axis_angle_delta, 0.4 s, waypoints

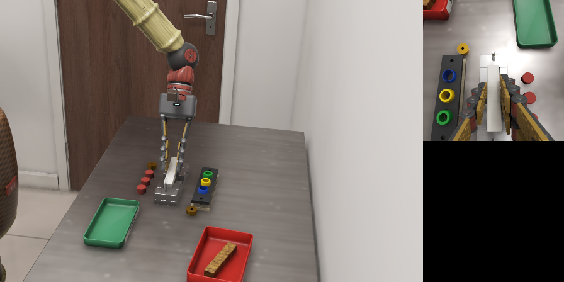R 648 -20 73, -1 -51 -86, -100 2 0, 21. Camera 821 -1220 747, -6 89 -45, 99 9 5

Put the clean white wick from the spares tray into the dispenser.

position: 0.0 0.0 -0.8; rotation: -0.10 0.05 0.99 0.5; gripper: 1.8
